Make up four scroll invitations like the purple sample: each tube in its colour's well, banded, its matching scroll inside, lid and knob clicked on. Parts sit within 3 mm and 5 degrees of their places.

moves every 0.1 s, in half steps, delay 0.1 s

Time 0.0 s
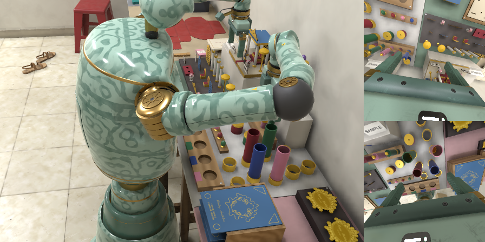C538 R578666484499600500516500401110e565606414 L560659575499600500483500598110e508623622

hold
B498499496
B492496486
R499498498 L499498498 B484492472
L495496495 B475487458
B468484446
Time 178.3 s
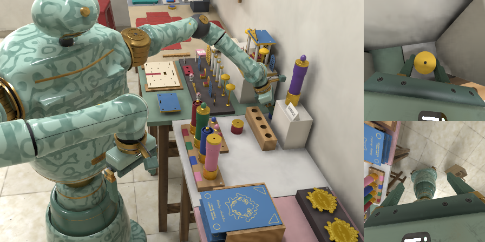C538 R479666402499600500433500426110e415607368 L610723561552585489480500402046e522638582

L497386503500490508500e472490526
L496386501500488508500e481494518
L490400491500488508500e487496511
L483416477500490508500e495496503
L469436452500490508500
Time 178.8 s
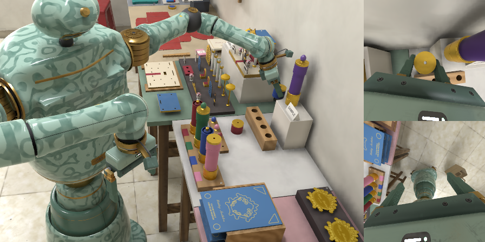C538 R479665402499600500433500426110e415607369 L609696560548588494489499401046e516635588

L456452430500490508500
L446468415500488508500
L440478407499488510500
L437480402499488512500
L437482402501488513500
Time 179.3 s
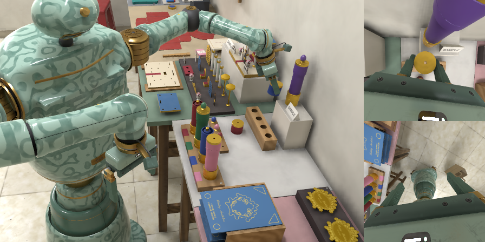C538 R479666402499600500433500426110e415607368 L597684543542591498499498400046e517634587

L435482402501488511500
L435482402499488510500
L435482402499488510500
L437482402499490510500
L439482409499490510500e546494444
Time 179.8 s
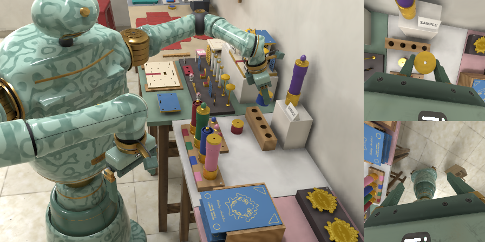C538 R479665402499600500433500426110e415607368 L581679518535594503510499401046e526634578

L447486420499490510500e542486445
L460504442500492508500e528492458
L473520462500494506500
L486518482
L495508495
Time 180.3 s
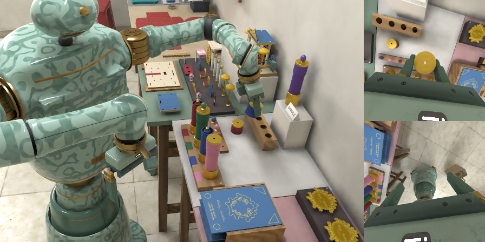C538 R479665402499600500433500426110e415606369 L570678500528596505518500402046e535633566

hold
hold
hold
B496495500
B490487500
B482477500
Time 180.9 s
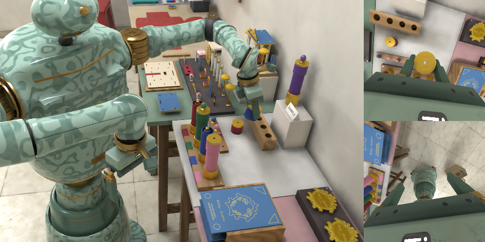C538 R478666402499600500433500426110e414607368 L569680499527596505518500402046e534633565

B476469500
B472464501
B471462501
B471463501
B473466500
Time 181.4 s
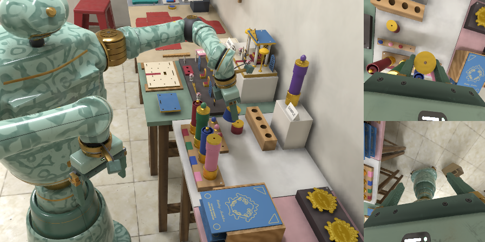C538 R458665398499600500433500426110e394607365 L549679496527596505518500402046e514633562

B478472500
B485480500
B493490500
hold
hold
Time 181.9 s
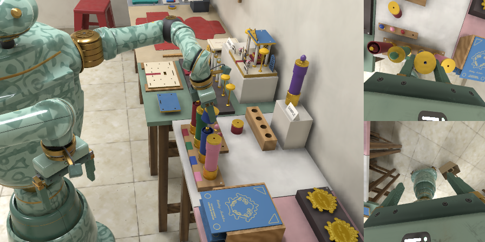C538 R442665395500600501433500426110e379607362 L533679493527596505518500402046e499633559

hold
hold
hold
hold
L499506502500502500500
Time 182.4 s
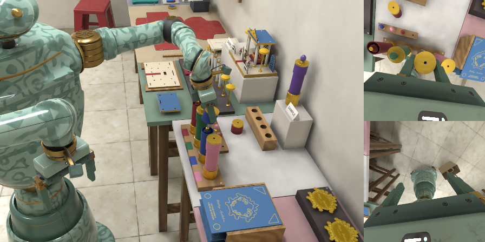C538 R443665395500600500433500426110e379607362 L533679493527596505518500402046e499633559

L498510501
L498512501500502500500
L499510502
L499506502
hold
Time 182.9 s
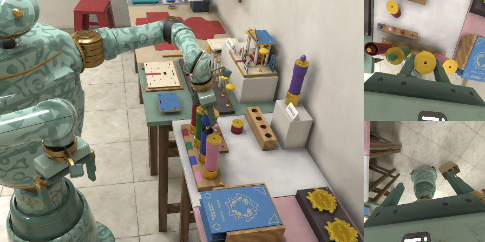C538 R443666395499600500433500426110e379607362 L533682493527596505517500401046e499634560

hold
hold
L500500500
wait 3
L504518499
L511538499
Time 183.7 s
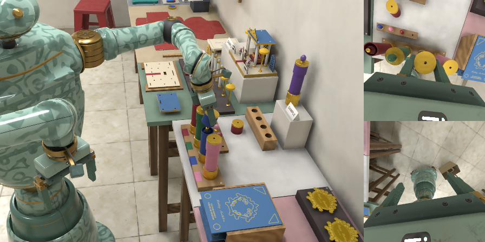C538 R443666395499600500433500426110e379607362 L534683493527596505517500401046e499634560

L511536499
L502522499
L492510500
L484504500501500496500
L488500499502500484500
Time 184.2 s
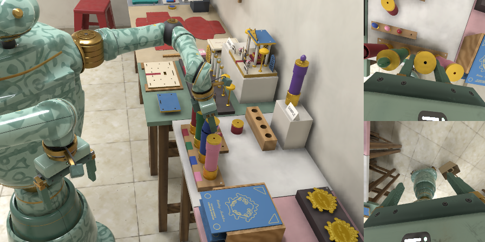C538 R443666395499600500433500426110e379607362 L534690493527596505517500401047e499636559

L492502498505500472500
L494504498505500464500
L494506498505500464500
L498512499504500476500
L500518500
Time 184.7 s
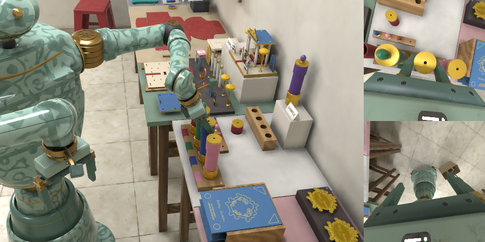C538 R443666395499600500433500426110e379607362 L532691493551585509517500401047e499637559

L502518501
L499516502
L499516502
hold
L500508500
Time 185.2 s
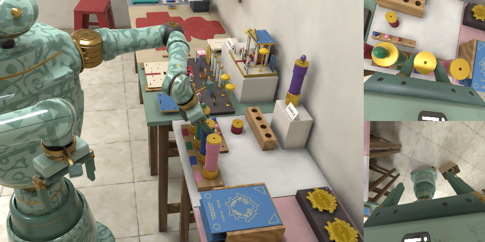C538 R442665395500600500433500426110e379607362 L533693493553584510517500401047e499638559

L500500500
hold
hold
hold
hold
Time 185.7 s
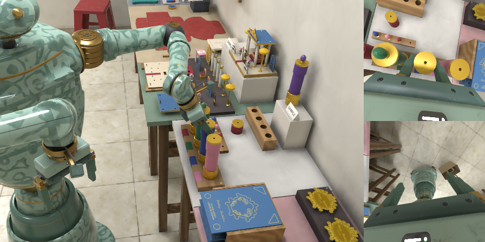C538 R443666395499600500433500426110e379607362 L533693493553585510517501401047e499638559

hold
hold
L500500500498500499511
hold
hold
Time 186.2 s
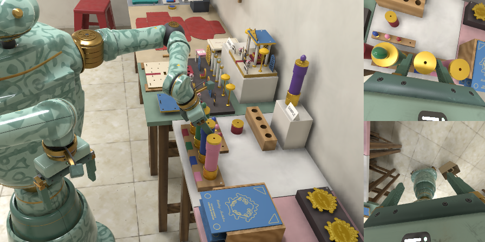C538 R443666395499600500433500426110e379607362 L533693493553584509517500401058e499638559

hold
L498484501499500502500
L498460501
L501438504499500504500
L507428512498500506500
L518436526500500508500
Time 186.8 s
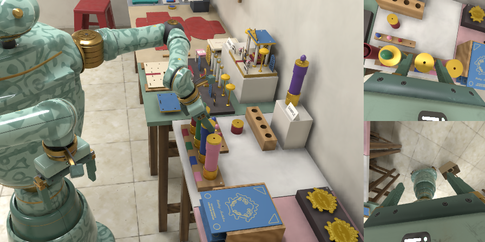C538 R443666395499600500433500426110e379607362 L533686493551585509517500401058e498636560

L528458541500500508500
L538492553500500508500
L545526566498500508500
L551548572497500510500
L553558574499500510500
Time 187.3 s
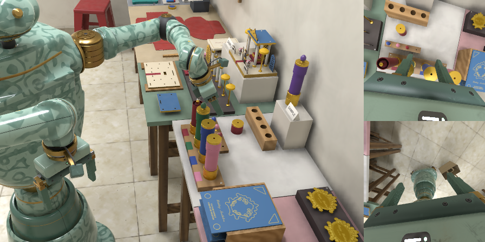C538 R443666395500600501433500426110e379607362 L541679504545589508517500401058e493634568

L554564577499500510500
L554568577497500510500
L551570574497500510500
L549572571497500510500
L548574569499500510500
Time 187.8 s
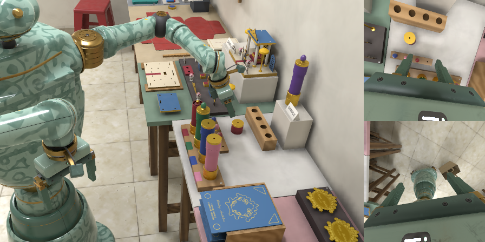C538 R443665395500600500433500426110e379607362 L555696524535593506517500401058e488635574

L548576569499500510500
L540572558497500510500
L531560546498500506500
L518544527499500502500
L507526512
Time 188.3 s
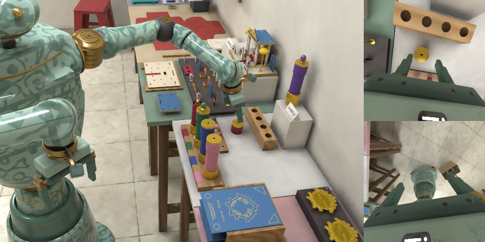C538 R443666395500600500433500426110e379607362 L566714540526596505517500401058e491638570

L499512502500500500500
hold
hold
L500500500
hold
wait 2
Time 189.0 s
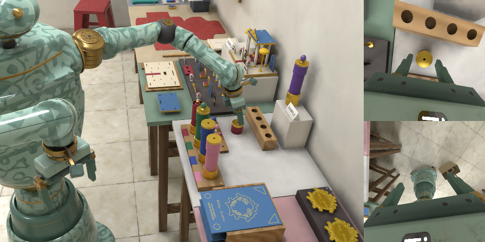C538 R443666395499600500433500426110e379607362 L567718541526596505517500401058e492639569

L500520500
L502540499
L502552499499500502500
L502548501
L500530500
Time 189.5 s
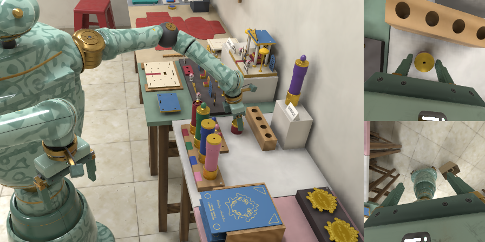C538 R443666395499600500433500426110e379607362 L568726541525597504517500402058e494642566

L498512499
L498502499
hold
L500500500500500500479
hold
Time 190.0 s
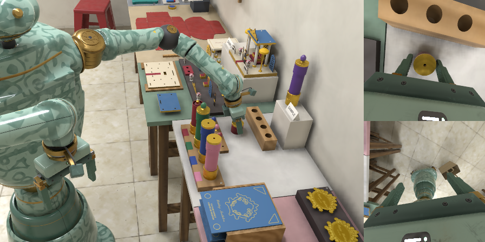C538 R443666395499600500433500426110e379607362 L568729541525597504517500401056e495643565

hold
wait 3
L496476501
L488452499499500502500
L470430494498500506500
L453420492499500512500
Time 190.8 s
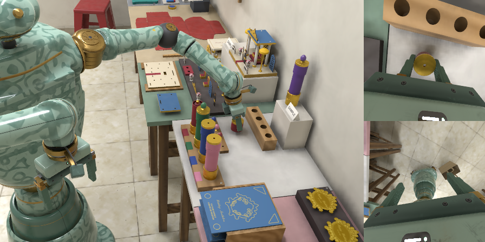C538 R443666395499600500433500426110e379607362 L567725541525597504517500401046e493641567

L442414491498500514500
L441414488498500514500
L439412488498500514500
L439412490498500514500
L439412490498500516500
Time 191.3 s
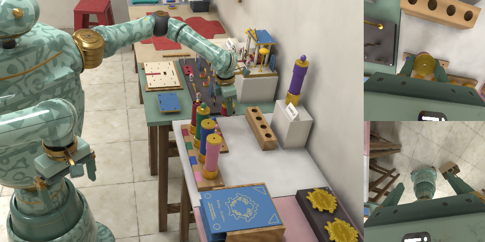C538 R443666395499600500433500426110e379607362 L553703538516599503517500401046e486634576

L437416489498500516500
L429424485498500514500
L424434484498500514500
L429450487499500512500e482494514
L440468490499500512500e484502512
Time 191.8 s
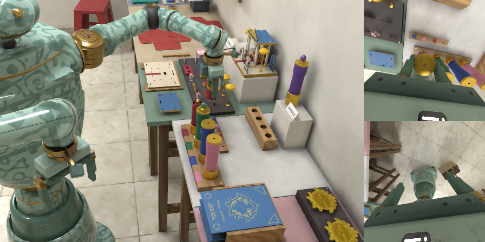C538 R443666395499600500433500426110e379607362 L535682534505600501517500401046e479630582

L457496491497500510500e490502508
L469518494
L482522497499500504500
L492514498
L498506499
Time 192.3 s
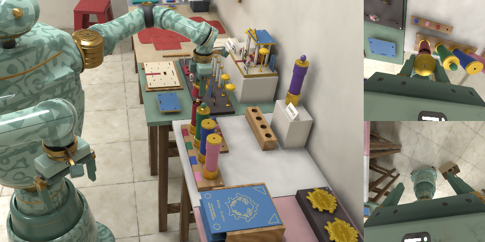C538 R443666395499600500433500426110e379607362 L525682533498600500517500401046e476630584

hold
hold
hold
hold
L511520499
L519538499
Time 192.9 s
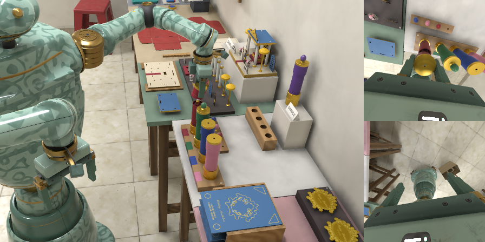C538 R443666395499600500433500426110e379607362 L525683532498600500517500401046e476630584

L516536500
L504520501
L492508500
L485504500501500498500
L488502499504500486500
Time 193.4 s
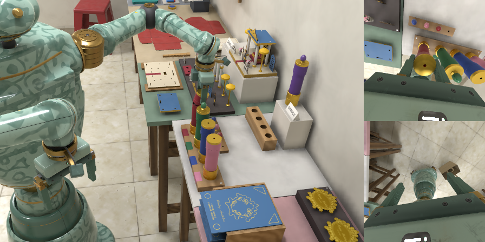C538 R443665395500600500433500426110e379607362 L527689532498600500517500401046e477631583

L492504500505500472500
L494506498505500464500
L496506499505500464500
L498512499502500476500
L500518500
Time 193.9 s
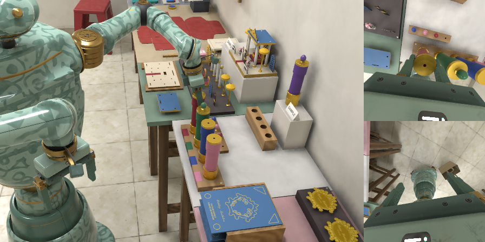C538 R443665395499600500433500426110e379607362 L525691532523597505517501401047e471630587

L502518501
L500514500
hold
hold
L502506501
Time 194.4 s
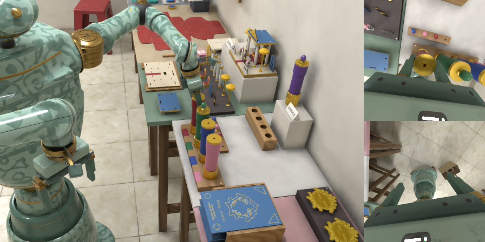C538 R442666395500600501433500426110e379607362 L525693532526597505517500402047e470629587

L500500500
L500498500
L500498500
hold
hold
L500498500500500500511
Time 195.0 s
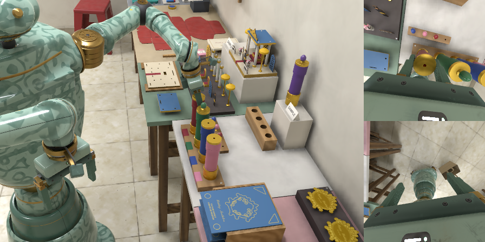C538 R443666395499600500433500426110e379607362 L525693532525597504517500401047e470629587

hold
hold
hold
L498496499
L498476499e498506501
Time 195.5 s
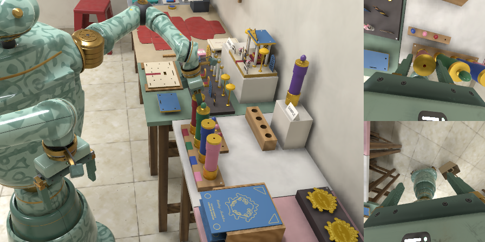C538 R443666395499600500433500426110e379607362 L525693532525597504517500401058e470629587

L499452502499500502495
L504436507500500506500
L511432513500500508494
L522448525500500508500
L534470534500500508494
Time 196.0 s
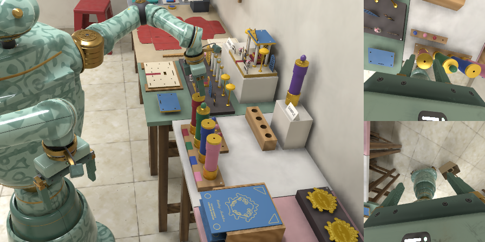C538 R443665395500600500433500426110e379607362 L527679534521598504517500401046e470629588

L541500540498500508500
L541526542498500508491
L535556538499500510500
L531580533499500510500
L526596526499500510500e520518489
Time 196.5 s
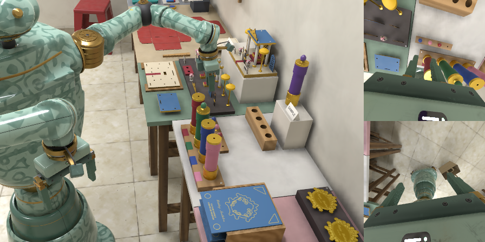C538 R443665395500600500433500426110e379607362 L537685544512599502517500401032e472629586

L519604522497500510500
L516606519497500512500
L516600519499500510500
L513586514500500508500
L510566511499500504500
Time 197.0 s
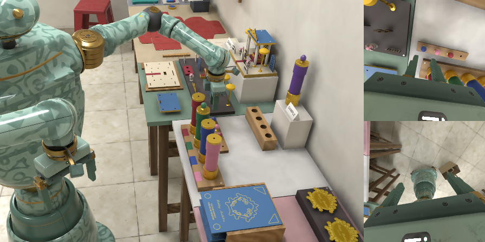C538 R443665395500600500433500426110e379607362 L542711549501600501517500401032e480633581

L502540507499500502500
L499520502
L498508499
L500502500
hold
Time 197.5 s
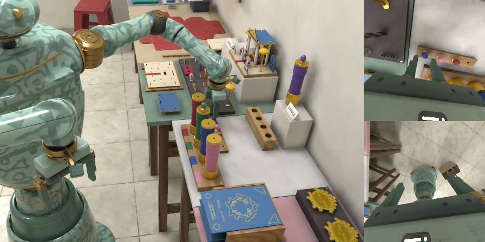C538 R443666395500600500433500426110e379607362 L543719550500600500517500401032e483635578

hold
hold
L500516500
L502532499499500498500
L502540499
L500536500
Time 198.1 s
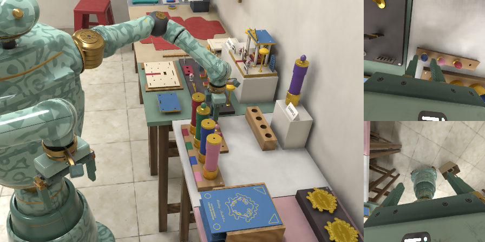C538 R443666395499600500433500426110e379607362 L543724550500600500517500401032e484636577

L498524499
L498512501500500500500
hold
hold
L500498500500500500477
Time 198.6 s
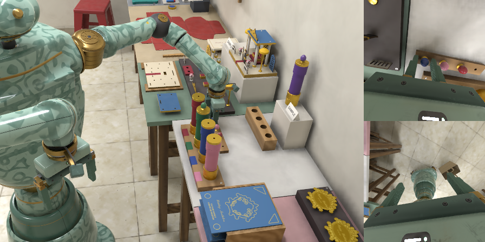C538 R443666395499600500433500426110e379607362 L543728550500600500517500401032e486637576

hold
hold
hold
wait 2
L500474500
L500444500
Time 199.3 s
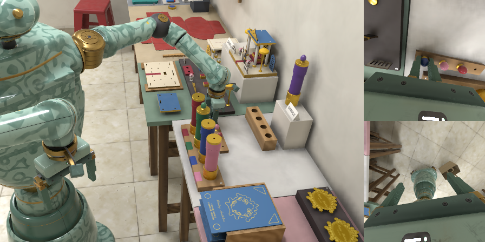C538 R443666395499600500433500426110e379607362 L543728550500600500517500401019e486637576

L498416501
L495402495
L493404473
L489412449
L483418431
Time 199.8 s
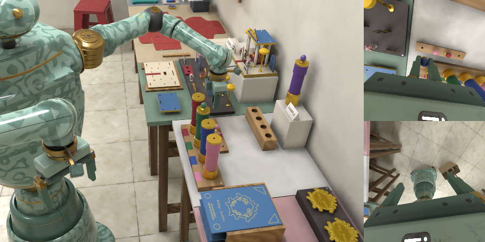C538 R443665395499600500433500426110e379607362 L542706546501600500517499401019e481633580

L481420423
L480420418
L481420416
L479422414
L478428411
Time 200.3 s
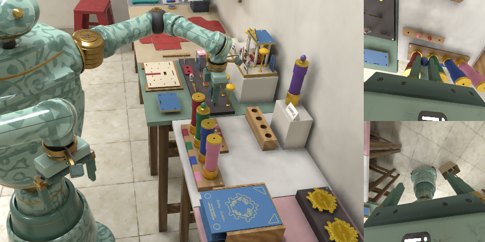C538 R443666395499600500433500426110e379607362 L538685526501600500517500401019e485633577

L479450408
L478472403e545502448
L476492403e541500447
L478504405e537502446
L482518427e528506456
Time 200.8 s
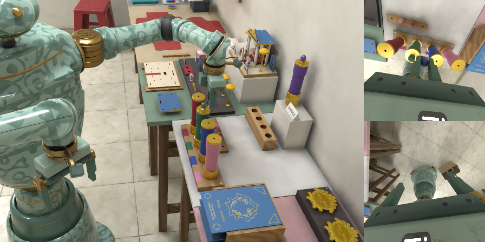C538 R443666395499600500433500426110e379606362 L532676502500600500517500401019e496634564

L488526451
L494522478
L496514493
L498506499
hold
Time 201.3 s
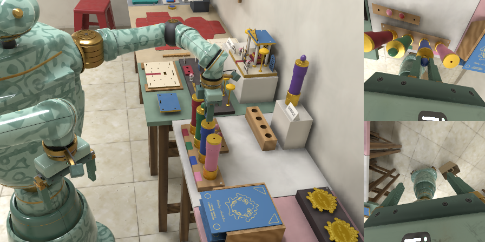C538 R443665395499600500433500426110e379607362 L530681493500600500517500401019e500635557

hold
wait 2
L502502501
L504506499
L504508499
L502510499501500498500
